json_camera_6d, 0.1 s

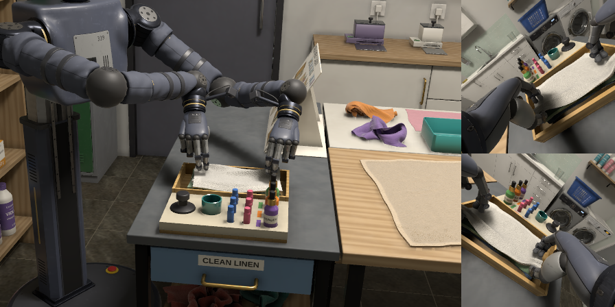R -74 25 1589, 6 96 28, 1 28 -96, 28, tips 15 26 124, 24 68 125, 6 68 125, -10 40 66, -21 39 59. L 110 38 1572, -15 97 21, 17 -19 97, 27, tips 15 -26 124, 23 -68 125, 6 -68 125, -10 -40 66, -22 -40 59. Base. Camera 689, 4 -93 -38
{"right": {"position": [-0.074, 0.025, 1.589], "rotation": [0.998, -0.058, -0.009, 0.008, 0.282, -0.959], "gripper": 0.028, "thumb": [0.015, 0.026, 0.124], "index": [0.024, 0.068, 0.125], "middle": [0.006, 0.068, 0.125], "ring": [-0.010, 0.040, 0.066], "little": [-0.021, 0.039, 0.059]}, "left": {"position": [0.110, 0.038, 1.572], "rotation": [-0.975, -0.178, 0.132, 0.166, -0.188, 0.968], "gripper": 0.027, "thumb": [0.015, -0.026, 0.124], "index": [0.023, -0.068, 0.125], "middle": [0.006, -0.068, 0.125], "ring": [-0.010, -0.040, 0.066], "little": [-0.022, -0.040, 0.059]}, "base": [0.000, 0.000, 0.000]}

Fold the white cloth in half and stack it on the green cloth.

{"right": {"position": [-0.073, 0.020, 1.588], "rotation": [0.998, -0.059, -0.009, 0.008, 0.283, -0.959], "gripper": 0.028, "thumb": [0.015, 0.025, 0.124], "index": [0.024, 0.068, 0.126], "middle": [0.006, 0.068, 0.126], "ring": [-0.010, 0.040, 0.066], "little": [-0.021, 0.039, 0.059]}, "left": {"position": [0.110, 0.032, 1.573], "rotation": [-0.975, -0.178, 0.133, 0.166, -0.188, 0.968], "gripper": 0.028, "thumb": [0.015, -0.026, 0.124], "index": [0.023, -0.069, 0.125], "middle": [0.006, -0.068, 0.125], "ring": [-0.010, -0.040, 0.066], "little": [-0.021, -0.040, 0.059]}, "base": [0.000, 0.000, 0.000]}
